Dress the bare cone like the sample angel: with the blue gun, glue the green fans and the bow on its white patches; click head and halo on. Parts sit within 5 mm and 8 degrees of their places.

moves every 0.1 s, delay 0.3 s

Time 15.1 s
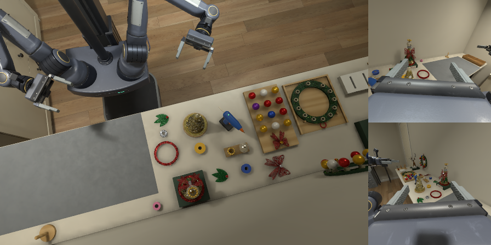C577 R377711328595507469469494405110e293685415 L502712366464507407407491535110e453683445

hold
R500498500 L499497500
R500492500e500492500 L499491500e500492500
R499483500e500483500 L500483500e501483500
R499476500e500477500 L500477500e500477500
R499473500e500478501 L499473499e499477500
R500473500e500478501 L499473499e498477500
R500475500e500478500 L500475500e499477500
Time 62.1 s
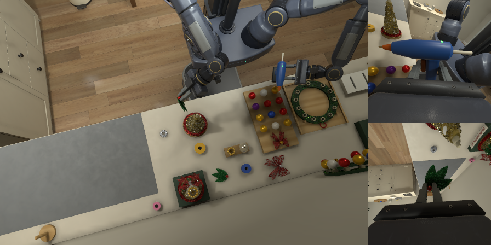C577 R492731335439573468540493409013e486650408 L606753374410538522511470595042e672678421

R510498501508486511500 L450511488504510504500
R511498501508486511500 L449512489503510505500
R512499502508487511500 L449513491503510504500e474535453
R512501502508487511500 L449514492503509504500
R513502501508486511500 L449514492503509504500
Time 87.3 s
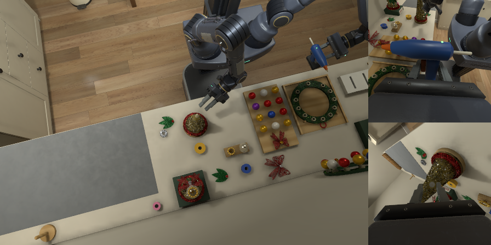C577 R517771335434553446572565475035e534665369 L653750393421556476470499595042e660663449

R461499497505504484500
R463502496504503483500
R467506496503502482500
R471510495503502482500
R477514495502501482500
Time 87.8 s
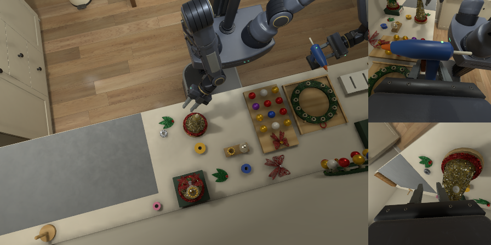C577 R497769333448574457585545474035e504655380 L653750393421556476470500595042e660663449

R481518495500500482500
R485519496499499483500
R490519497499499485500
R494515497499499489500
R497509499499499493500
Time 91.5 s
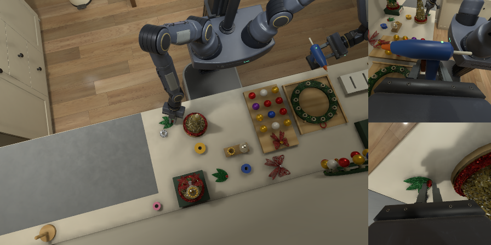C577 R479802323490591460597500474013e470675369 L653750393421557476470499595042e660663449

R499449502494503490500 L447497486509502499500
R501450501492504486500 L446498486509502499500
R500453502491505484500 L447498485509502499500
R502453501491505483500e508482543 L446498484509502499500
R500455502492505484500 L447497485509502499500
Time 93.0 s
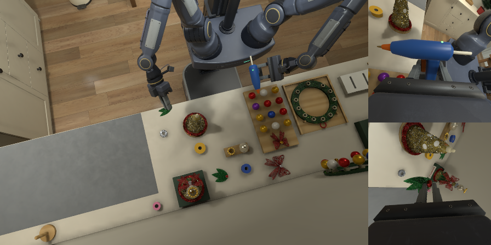C577 R477744327535566434562431463013e483650415 L575750371422562506476461589042e658665420

R492492508501505482500 L445506489501494503500
R492492507501505483500 L445507490500493504500
R493492506501504485500 L445508490499492504500
R495494505500503489500 L445510490498490505500
R497496504500502493500 L446510491497490505500
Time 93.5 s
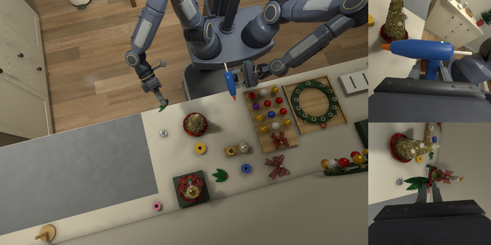C577 R473739330547554430533416457013e483651410 L546754365419559503471456585042e650672397

R499498502500501497500 L447511493497490505500
L445512493496489505500
R501499501 L445512492496488505500e461551462
L446512492496488506500e456551468
L447512493496489506500
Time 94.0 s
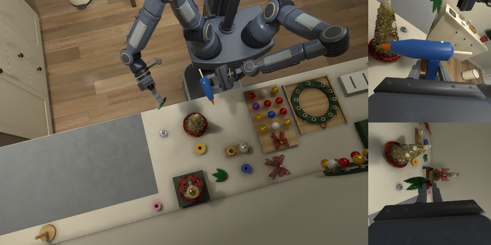C577 R470738331552547429518413455013e481652406 L517760361415552487461456580041e636687375

L448512493496489505500
L455512490496489504500
L463513487497491504500
L481514483498494504500
L497513481498496502500
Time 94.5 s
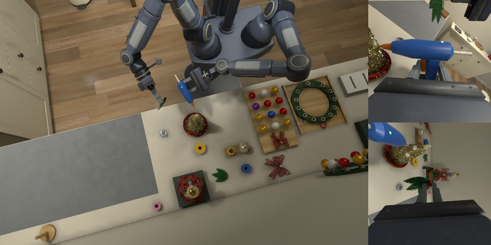C577 R470738331552547429518413455013e481652406 L489766357416543468449457574041e613711360

L507510482
L509507487
L507504493
hold
hold
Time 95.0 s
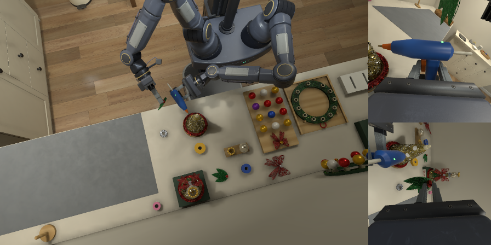C577 R470738331552547429518413455013e481652406 L483773349417539459444457571041e604725359

hold
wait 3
L500498501500500501500
hold
R503499502
hold
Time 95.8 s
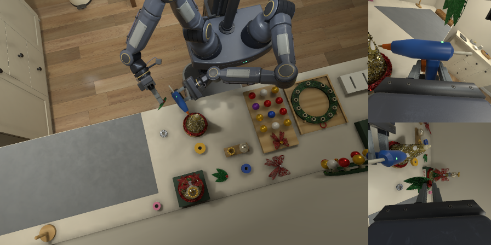C577 R470738331552547429518413455013e481652406 L484774348417539459444457571041e606726359

L501499502
hold
hold
L503498501
L504497501
hold
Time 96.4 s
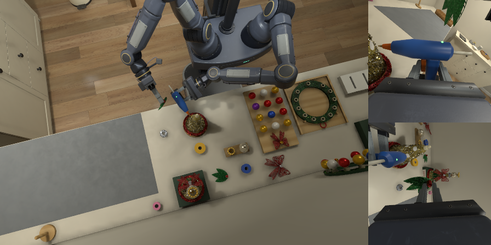C577 R471738331552547429518413455013e481652407 L484774348417539459445456571041e606726358

hold
L501499501
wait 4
L503498502
hold
hold
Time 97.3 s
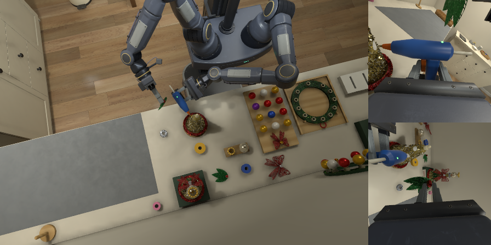C577 R471738331552547429518413455013e481652407 L485774348417539459445456571041e607726358

hold
L501499501500500500490
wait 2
L500499501499500500490
L500499501499500500490
L501499501500500500490
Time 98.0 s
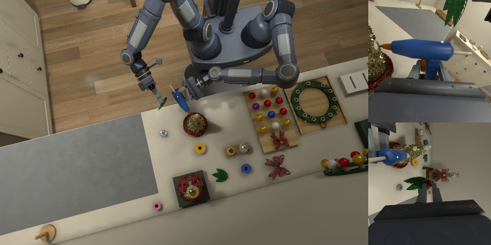C577 R471738331552547429518413455013e481652407 L486774348417539460445456571038e607726358

L501498501500500500490
L501498501500500500490
hold
hold
L501499501500500500508
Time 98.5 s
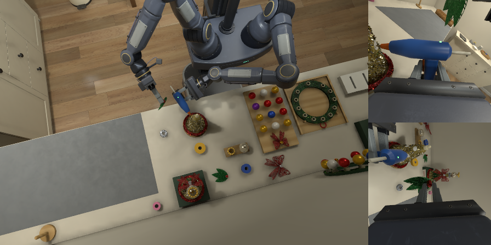C577 R471738331552547429518413455013e481652407 L486774348417539459445457571035e607726358

hold
hold
L501498502499500501508
hold
L501499501500500500508
hold
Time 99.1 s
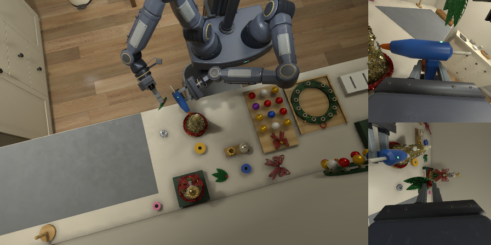C577 R471738331552547429518413455013e481652407 L486774348417539460444456571037e607725358

L500499501500500500508
hold
hold
L501498501500500500490
hold
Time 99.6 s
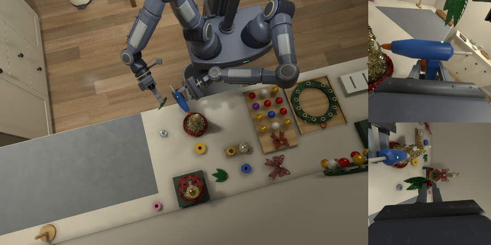C577 R471738331552547429518413455013e481652407 L486774348417539459445457571041e607726358

hold
hold
hold
L501499502499500500490
L501499502499500500490
L501499502500500501490
